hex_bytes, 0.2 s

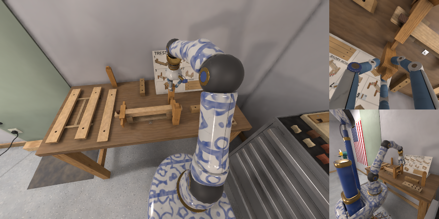R 53 487 586, 4 99 16, -99 6 -14, 33, tips 0 -19 147, 23 13 148, -24 13 149. Base. Camera 643, 0 77 63, 100 0 0

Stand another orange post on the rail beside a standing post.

83D8007FE800800800DEE800800800800800800800800800800800800
